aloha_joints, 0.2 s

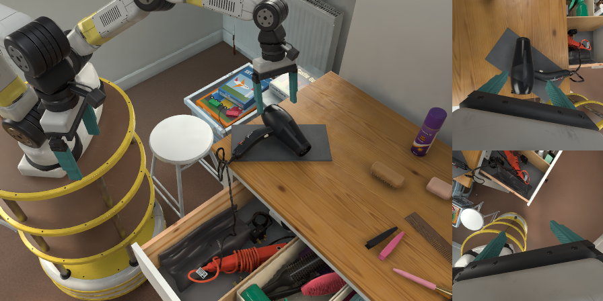R joints 19 -7 -10 89 -9 93 -30, 367 -400 543, 0 0 -100, 0 -100 0, 110. L joints -3 50 26 49 -17 75 -41, 770 -27 352, 13 -26 -96, -88 -47 1, 96. Camera 729 -923 1203, -8 64 -77, 100 10 -2
[-0.049, 0.878, 0.446, 0.854, -0.290, 1.306, -0.722, 0.87, 0.338, -0.124, -0.175, 1.554, -0.160, 1.629, -0.528, 1.00]

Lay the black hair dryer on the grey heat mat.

[-0.022, 0.792, 0.457, 0.962, -0.272, 1.291, -0.710, 0.87, 0.338, -0.123, -0.174, 1.556, -0.160, 1.626, -0.527, 1.00]
